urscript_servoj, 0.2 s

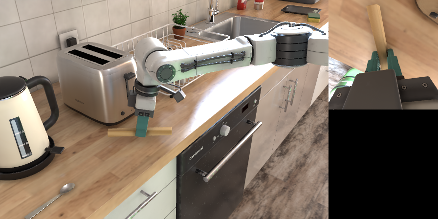R joints -38 81 -88 66 78 -79 20, 617 638 44, 1 17 -99, 100 -9 -1, 21. Torso joints 443. Camera -122 645 563, 85 -8 -52, -11 -99 -1
servoj([-0.6646, 1.4161, -1.5375, 1.1486, 1.3659, -1.3724, 0.3408])
rq_move(199)
set_torso([0.443])

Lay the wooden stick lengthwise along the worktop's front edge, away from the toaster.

servoj([-0.6643, 1.4231, -1.5307, 1.1502, 1.3704, -1.3826, 0.3404])
rq_move(254)
